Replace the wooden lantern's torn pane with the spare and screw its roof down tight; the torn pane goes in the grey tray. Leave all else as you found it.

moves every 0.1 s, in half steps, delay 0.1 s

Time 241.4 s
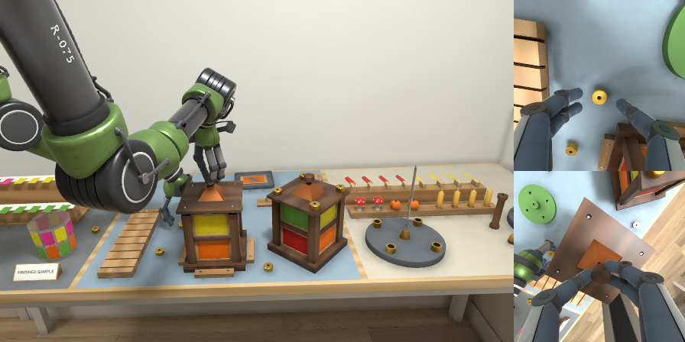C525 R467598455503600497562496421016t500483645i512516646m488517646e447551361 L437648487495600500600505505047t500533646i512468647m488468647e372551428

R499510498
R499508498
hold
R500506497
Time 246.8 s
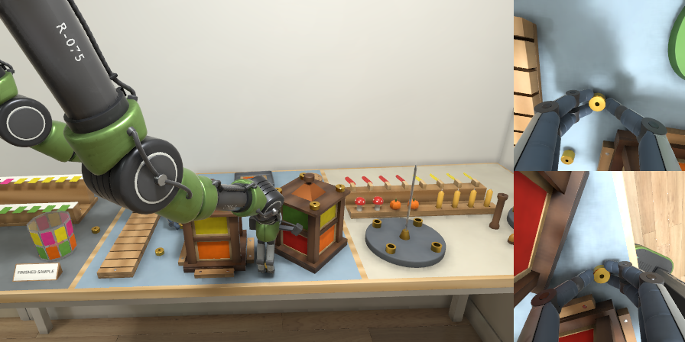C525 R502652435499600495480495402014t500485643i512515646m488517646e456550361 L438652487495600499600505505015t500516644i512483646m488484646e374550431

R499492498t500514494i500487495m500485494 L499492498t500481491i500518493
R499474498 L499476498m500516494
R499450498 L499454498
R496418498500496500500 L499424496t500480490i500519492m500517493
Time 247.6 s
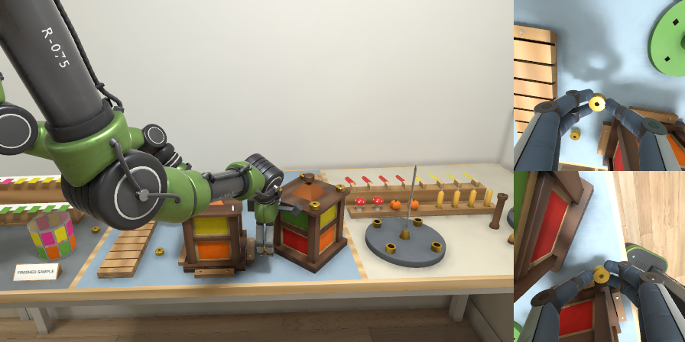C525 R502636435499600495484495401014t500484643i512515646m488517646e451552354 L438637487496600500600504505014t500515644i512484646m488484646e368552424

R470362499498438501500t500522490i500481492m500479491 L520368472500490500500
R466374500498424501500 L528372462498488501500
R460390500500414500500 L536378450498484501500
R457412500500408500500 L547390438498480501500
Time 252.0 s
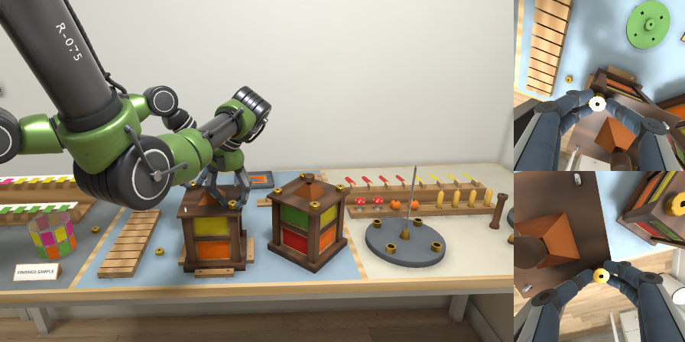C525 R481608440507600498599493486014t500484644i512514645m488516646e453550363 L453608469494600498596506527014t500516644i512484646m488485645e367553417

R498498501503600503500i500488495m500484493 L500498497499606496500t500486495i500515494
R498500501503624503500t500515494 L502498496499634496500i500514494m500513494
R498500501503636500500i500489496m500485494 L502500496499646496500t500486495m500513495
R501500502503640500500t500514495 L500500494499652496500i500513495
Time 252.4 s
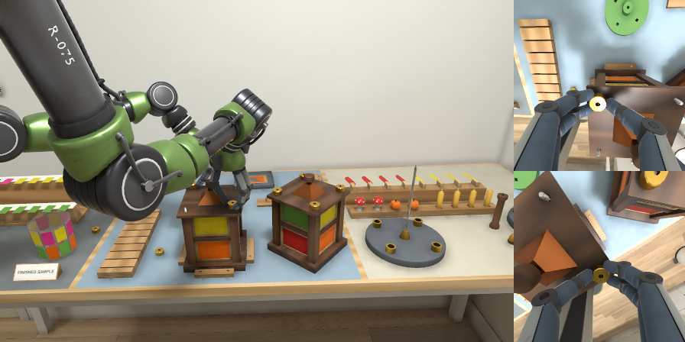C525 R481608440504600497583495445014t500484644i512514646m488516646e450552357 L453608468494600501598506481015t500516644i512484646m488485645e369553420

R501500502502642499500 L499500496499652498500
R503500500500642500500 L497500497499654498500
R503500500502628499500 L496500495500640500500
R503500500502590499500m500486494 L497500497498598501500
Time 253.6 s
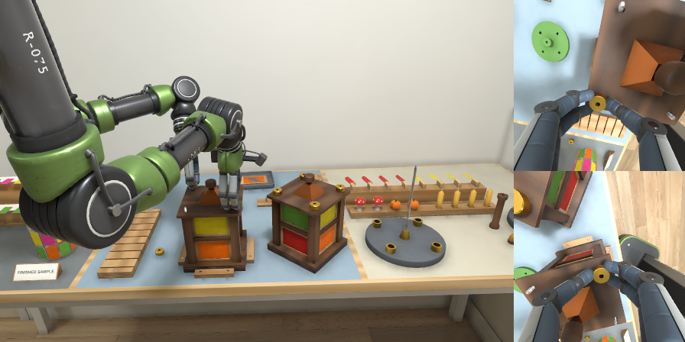C525 R482608440499600495483495402015t500484644i512515646m488517646e443554347 L453608468499600505513505401016t500517645i512484646m488484645e382548430

R494494500502402499500t500498500i500502500m500502500 L500494497497404500500t500502500i500498500m500498500
R494494500503368500500t500497500i500503500m500503500 L502494499499370498500t500503500i500497500m500497500
R493494501504352502500 L502496499499352498500
R493496501503346503500 L502496499499346498500
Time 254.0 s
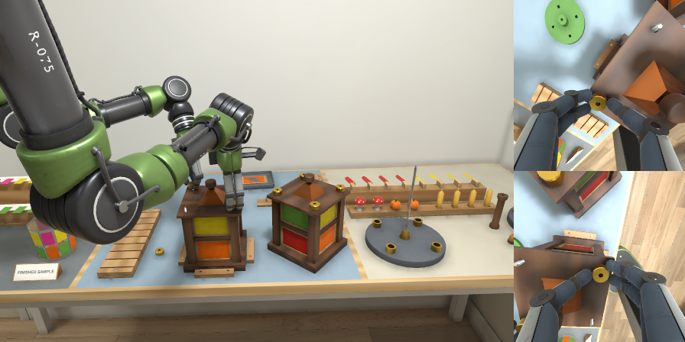C525 R482608440502600495532494405021t500480645i512518646m488520646e445553349 L453607468497600504559505419022t500520645i512481646m488481645e377550427

R494496500503342503500i500502500 L502498499499344498500t500502500i500498500
R497500497501342502500t500498500i500502500m500501500 L501500502500344500500m500499501
R496500495501350502500i500502500 L500502503502352499500t500502501m500498501
R496500495500390500500t500498501 L503500503502392499500i500499501
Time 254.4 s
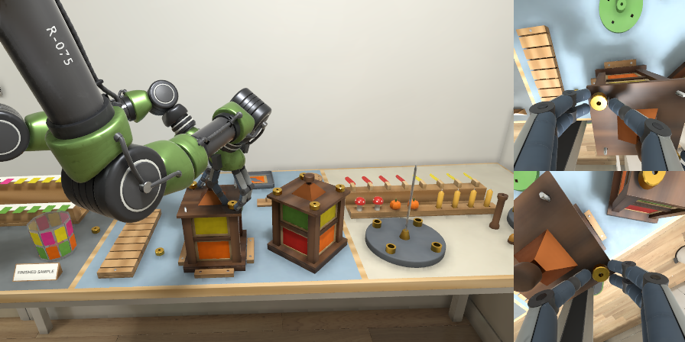C525 R481608440505600498592495462025t500479644i512521646m488521646e451551358 L453608468494600500599506491025t500522645i512479646m488480646e369552420

Rt500498501m500501500 L503498500503436497500
hold
Ri500501500 L500500497502490499500m500499500
L499500498
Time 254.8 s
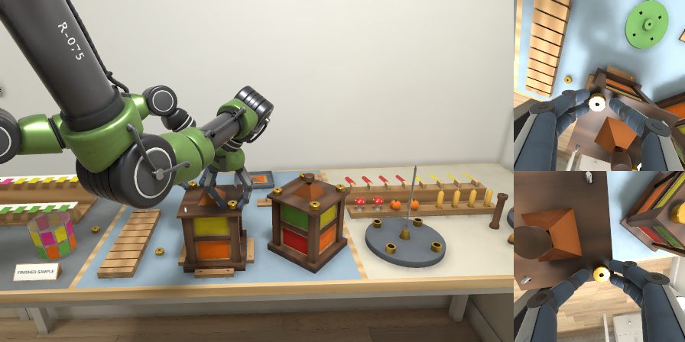C525 R481608440505600500600495498027t500477645i512521646m488522646e453550363 L453608469495600499596505528028t500523646i512478647m488479646e367553417

R500500497500498500500
hold
hold
R499498498
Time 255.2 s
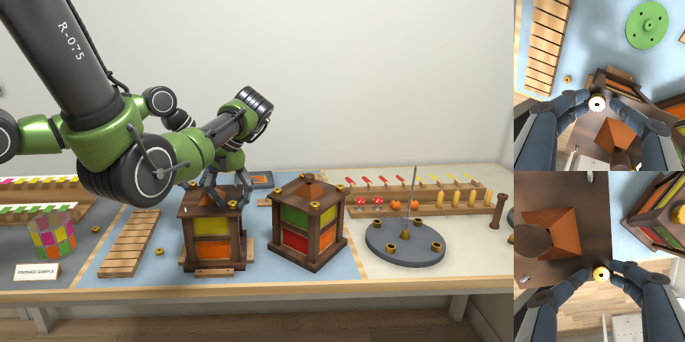C525 R481608440505600500600495499028t500477645i512522646m488522646e453550364 L453608469495600499596505529028t500523646i512478647m488478646e367553417

hold
hold
L497498497
hold
L496498498
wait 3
Rt500504500i500497500m500497500 Lt500495500i500505500m500504501
R499500498500502500500t500505500i500496500m500496500 L500500497500502500500t500494500i500506500m500504501
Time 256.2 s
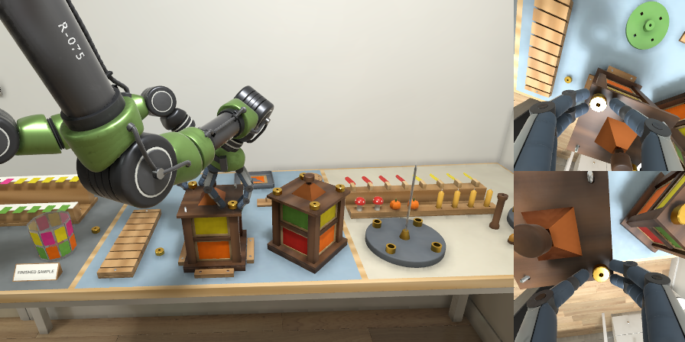C525 R481608440505600500600495499028t500477645i512522646m488522646e453550364 L453608469495600499596505528028t500523646i512478647m488478646e366553417

R499500498500504500500t500505500i500496500m500496500 L500500497500504500500t500494500i500506500m500505500
R499500498500506500500t500505500i500496500m500496500 L500500497500508500500t500498499i500501499m500502499
R499500498501516502500i500496500m500496500 L499500498500516500500t500495497i500504498m500504498
R499500498501552502500t500503499i500499500m500498500 L499500498500552500500t500489495i500508496m500508497
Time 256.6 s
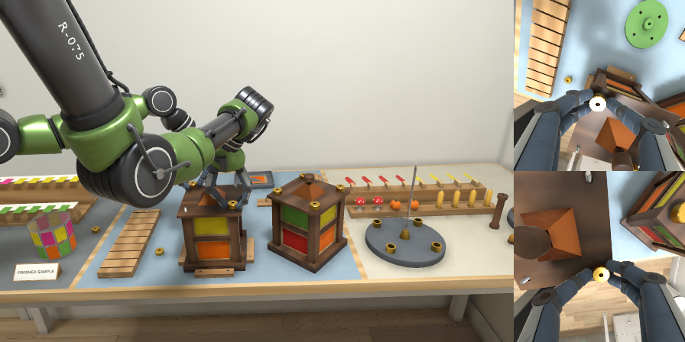C525 R481608440505600500600495497019t500482646i512518646m488518646e453550364 L453608469495600499596505526019t500518646i512483647m488482647e367553417

R497500500501596502500t500509496i500494498m500493498 L500498497499594498500t500488495i500510497m500509497
R498500501501630502500t500516493i500489496m500489496 L502498496500628497500t500488495i500509497
R498498501501646502500t500517492i500488495m500487495 L500498494499646496500t500486495i500510497m500509497
R500498503501652502500t500517493i500487496m500487495 L500496494499654496500t500484494i500511496m500510496
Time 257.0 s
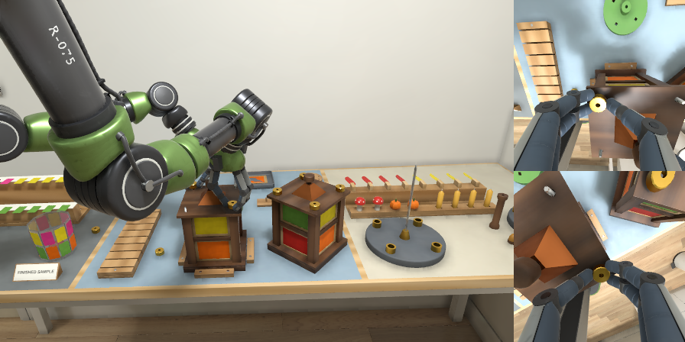C525 R481608440504600497586495449015t500484645i512516646m488517646e451551359 L453608469494600501597506478016t500517644i512485646m488484646e369553419

R500498503501654502500t500517493 L499498493497656497500i500512496m500511496
R503498500500656500500i500488496 L496498495499656498500t500484493
R503498500502648499500 L493498495498648501500
R502498499502608499500 L493498495498610501500
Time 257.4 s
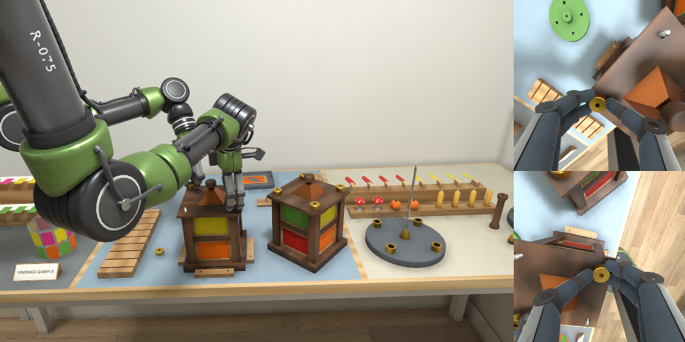C525 R481608440500600494520494402015t500484645i512516646m488516646e446553350 L453608468498600505549505413015t500517644i512485646m488484646e376550426

R500498500503562497500 L495498497498564501500
hold
Rt500511496i500492497m500491497 Lt500490496i500508497m500507497
Lt500489496m500508497
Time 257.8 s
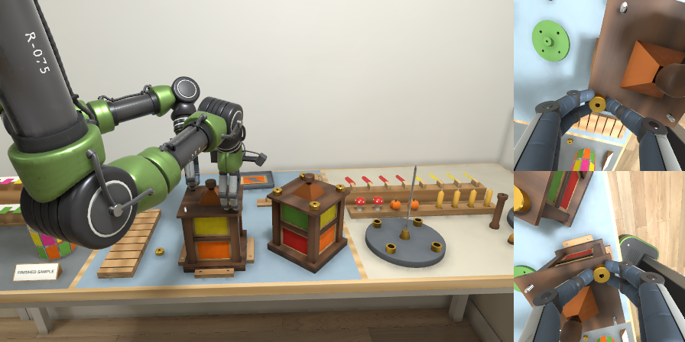C525 R482608440499600495484495401015t500484645i512516646m488517646e443554347 L453608468499600505514505401015t500516644i512484646m488484646e382548430

Lt500487495i500510496m500510497
Rt500508497i500493498m500493498 Lt500490496i500509497m500508497
R499498498500498500500t500503499i500498499m500497499 L497496497500498500500t500497499i500503499m500503499
R499496498500488500500t500499500i500501500m500501500 L497496497500488500500t500501500i500499500m500499500
R499494498500450500500t500498500i500502500m500502500 L497494497497448500500t500502500i500498500m500498500
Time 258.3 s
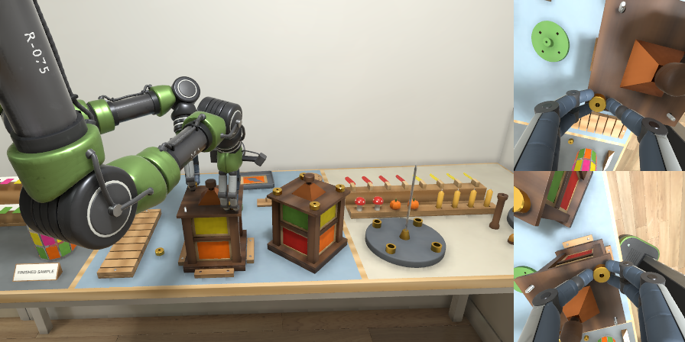C525 R482608440499600495485495401018t500483645i512518646m488518647e443554347 L453608468499600505515505401018t500518645i512483646m488482646e382548430

R497494500502404499500t500497500i500503500m500503500 L500494497497404500500t500503500i500497500m500497500
R496494501503370500500t500497500i500503500m500503500 L500494497499370498500
R493496501504352502500 L503496497499352498500i500498500
R494496500503346503500t500498500 L502496499500346497500t500501500i500498500
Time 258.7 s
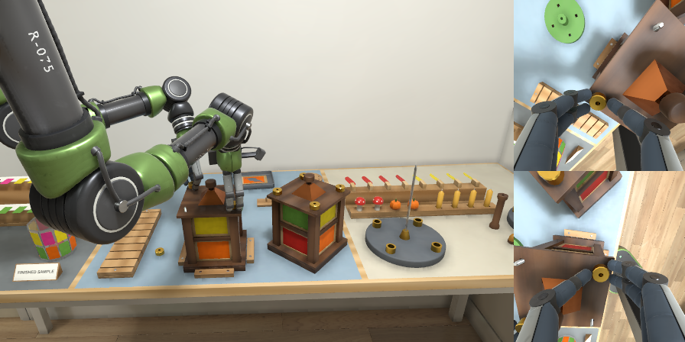C525 R481608440502600494532494405024t500480645i512521646m488521647e445553349 L453608468497600504559505420023t500520645i512480646m488480646e377550427

R494496500503344503500t500498500 L503498500500344497500t500501500i500498500m500499500
R497498497501344502500t500498500 L501500502502344499500t500502500m500499500
R497500497500350500500 L501500504500352500500t500502501m500499500
R496500495500390500500i500501500 L503500503502392499500
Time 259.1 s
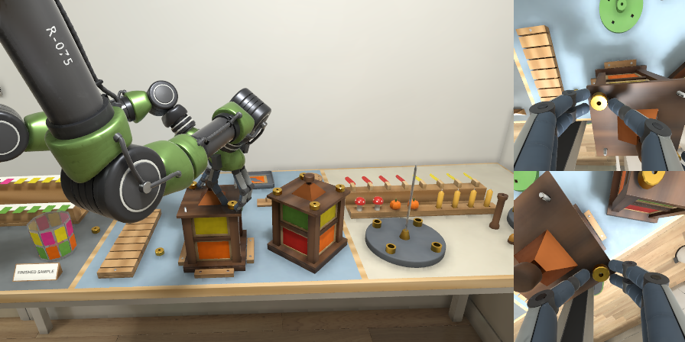C525 R481608440505600498592494461027t500478645i512522647m488522647e451551358 L453608468494600500599506491026t500522645i512478646m488479646e369553420

R497500497498436501500m500501500 Lm500499500
L502498499502474499500t500501500
L499498498502490499500
hold
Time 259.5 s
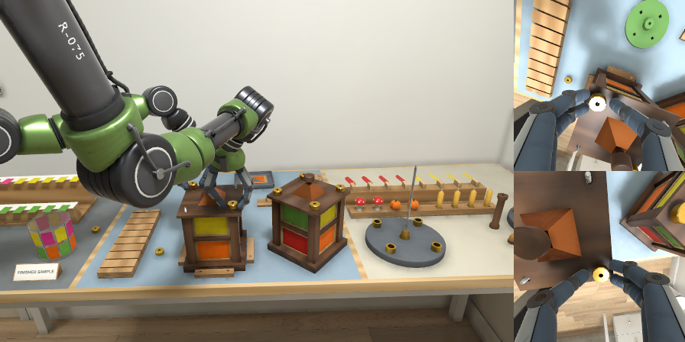C525 R481608440505600500600495498028t500477645i512522647m488522647e454550364 L453608469495600498596506528028t500523645i512478646m488478646e367553417

Rt500499500
hold
Rt500503500i500496500m500495500 Lt500496500i500504500m500503500
R497498497500502500500t500504500i500495500 L497500497500502500500t500495500i500505500m500504500
R497498497501506502500t500504500i500495500m500495500 L497500497500506500500m500504500
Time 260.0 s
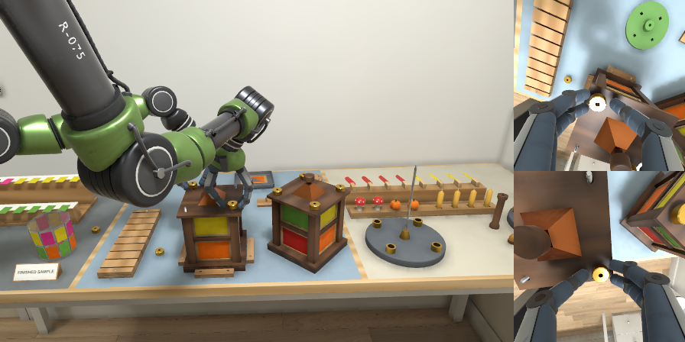C525 R481608440505600499600495498027t500477645i512522647m488522647e454549364 L453608469495600499596505529027t500523645i512479646m488478646e367553417

R497498497501508502500t500504500i500495500m500495500 L499500498500508500500t500495500i500505500m500504500
R497500497501516502500t500504501m500499500 L499500498500514500500m500504500
R497500500500552500500t500502499i500497499m500496499 L500500497499552498500t500497499i500502499m500501500
R496500501501594502500t500509496i500492497m500491497 L500500497499594498500t500492496i500507497m500506498
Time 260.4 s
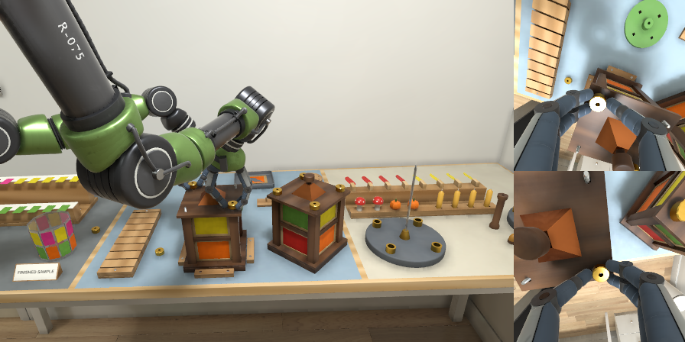C525 R481608440505600500600495492018t500482646i512517647m488518647e453550362 L453608469495600499597505523018t500518646i512483647m488483647e367553417

R497500503501628502500t500515493i500487495m500486495 L502498496500630497500t500486494i500511496m500510496
R497500503501646502500t500515493i500487495m500486494 L500498494499646496500t500484493i500512495m500511495
R498498501501652502500t500516493i500486494m500485494 L500496494499652496500t500484493i500512495
R498498501503654500500t500515494i500486495 L499498493497654497500m500511496
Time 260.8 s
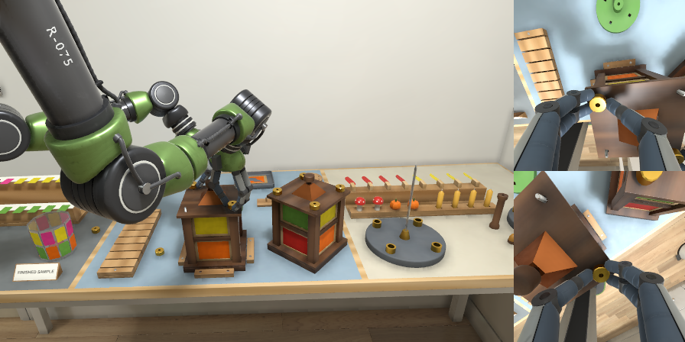C525 R481608440504600497580495440015t500484644i512516646m488516646e450552356 L453608468494600502594506468015t500517644i512484646m488484646e370552421

R501498502502654499500m500486495 L498498494499656498500
R503498500500646497500 L495498494500648500500
R501498502502608499500 L495496497500608500500
L495496497498564501500
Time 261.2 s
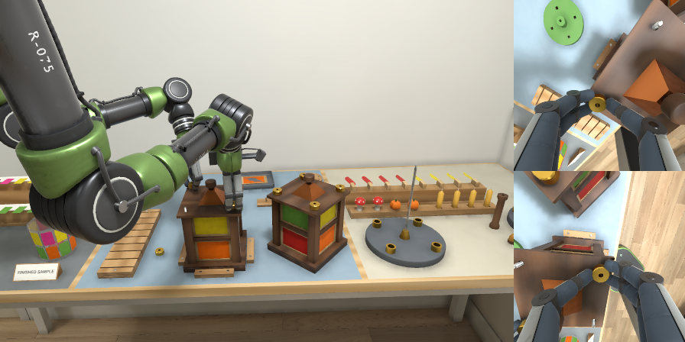C525 R482608440499600494501494400015t500483644i512516646m488515646e444554348 L453608468498600506531506405015t500516644i512485646m488484646e380549429

hold
R500498500502510499500
hold
hold
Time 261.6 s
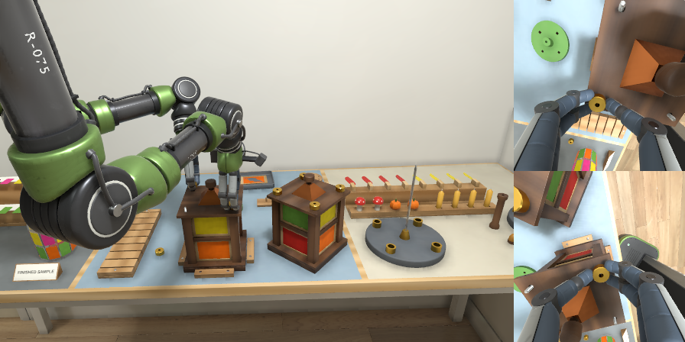C525 R482608440498600495483495402015t500484644i512516646m488516647e443554347 L453608468499600505513505401015t500516644i512484646m488483646e382548430

hold
R499498498500498497500t500512495i500490496m500489496 L497496497500496500500t500489496i500510497m500509497
R499496498502488499500t500504499i500496499m500496499 L497496497499488498500t500496499i500503499m500503499
R497496500502450499500t500499500i500501500m500501500 L497494497499450498500t500501500i500499500m500499500
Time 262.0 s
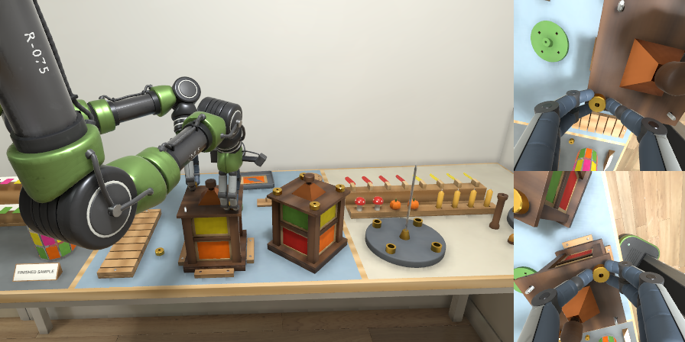C525 R482608440499600495483495402015t500484644i512516646m488516647e443554347 L453608468499600505513505401016t500516644i512484646m488483646e382548430

R497494500503408500500t500498500i500502500m500502500 L500492497499408498500t500502500i500498500m500498500
R496494501503374500500t500497500i500503500m500503500 L500494497499372498500t500503500i500497500m500497500
R496494501503354500500t500497500i500503500m500503500 L503496497499352498500
R496496501503346500500 L502498499499344498500m500499500
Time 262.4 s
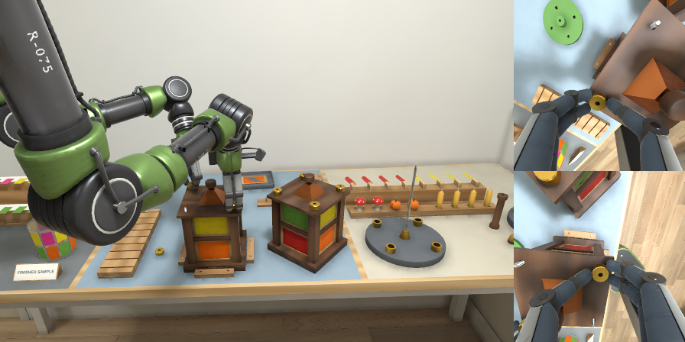C525 R481608440501600495530495405021t500480645i512519647m488519647e445553349 L453608468497600504557505418022t500519645i512481646m488480646e378550427

R494496500501342502500i500502500m500503500 L503498500499342498500
R496498498501342502500t500499501i500502500 L503498503502342499500t500501500i500499500m500499500
R496500495500348500500t500498501 L501500504503348500500t500502500
R496500495498386501500 L503500503503386497500i500499500
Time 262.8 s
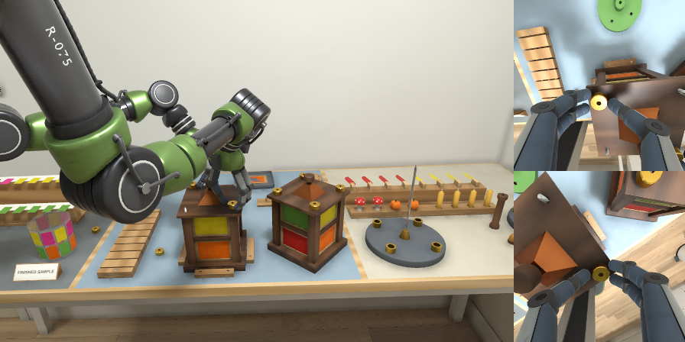C525 R481608440505600498591494459026t500478645i512522647m488522647e450552357 L453608468493600500599507489024t500521645i512480646m488479646e369552420

R496500495498432501500 L503498500502432496500i500499500
hold
Lt500501500i500499500m500499500
hold
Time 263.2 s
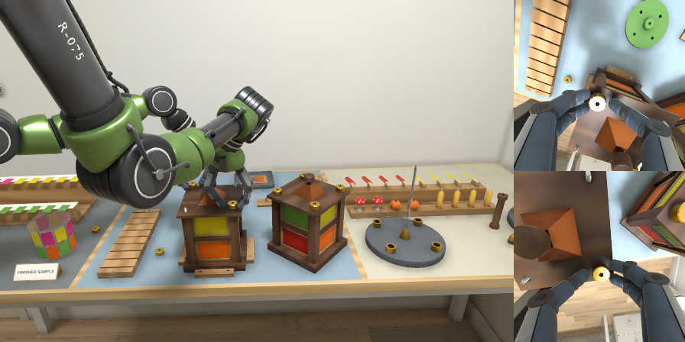C525 R481608440505600500600495498028t500477646i512522647m488522647e453550363 L453608469495600498596505528026t500522645i512479646m488479646e367553417

hold
Rt500504500i500496500m500496500 Lt500498501i500503500m500503500
R499498498500502500500t500505500i500495500m500494500 L499500498500502500500t500497501i500505500m500504500
R499498498500504500500t500505500i500495500 L499500498501504502500t500496500
R499500498501506502500t500502500i500498500m500498500 L499500498501506502500t500495500i500505500m500504500
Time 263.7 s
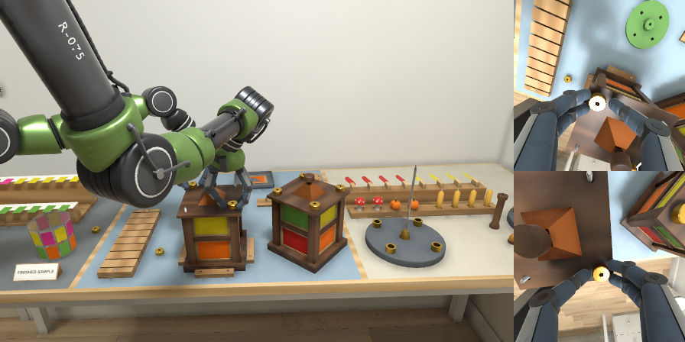C525 R481608440505600500600495498022t500480646i512520647m488519647e453550364 L453608469495600498596505528024t500521645i512481646m488480646e367553417

R499500498501512502500t500504498i500497498m500496498 L500500500500512500500t500496500i500499500m500504500
R499500498501548502500t500509496i500493497m500492497 L499500498499548498500t500498499i500502499m500501500
R497500500501592502500t500512495i500490496m500490496 L500500497499592498500t500493497i500507497m500505498
R497498503501626502500i500491497 L500498497500628497500t500489495i500511496m500508497
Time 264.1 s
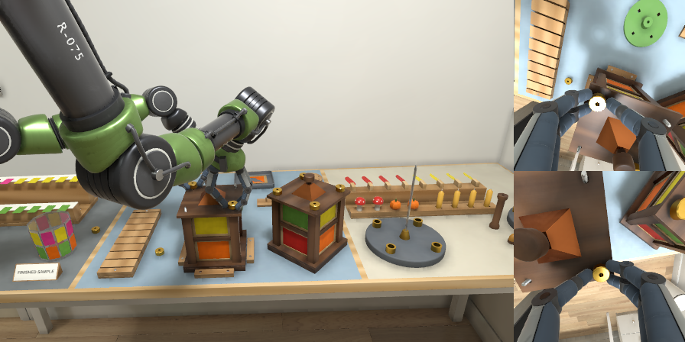C525 R481608440505600500599495490017t500483645i512517646m488517646e453550363 L453608469495600499598506520019t500518646i512482647m488482647e367553417

R497498503501644502500t500511496m500490497 L500498494500646497500t500488495i500509497m500509497
R500498503501652502500t500513495i500489497m500489496 L500496494499652496500
R500498503501654502500t500515494i500488496m500488496 L499496493497654497500t500487494i500509497m500510496
R501498502500654500500i500488496 L498498494499656498500t500486494i500511497m500511496
